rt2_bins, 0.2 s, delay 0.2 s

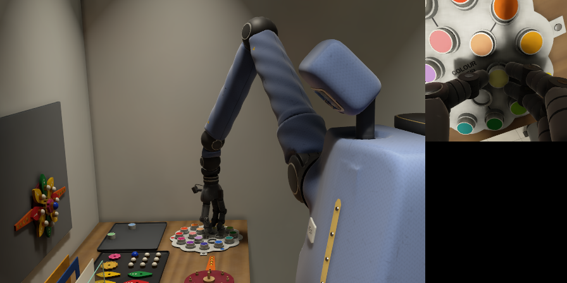R 270 -834 36, 0 0 -100, -66 -75 0, 20, tips 0 -21 176, 15 21 178, -15 22 178. Base. Camera 523 941 707, -14 -97 -18, -99 15 -4

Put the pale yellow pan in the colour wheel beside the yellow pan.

0 127 128 129 128 128 128 225 128 122 130 128 132 129 128 132 129 128 128 128
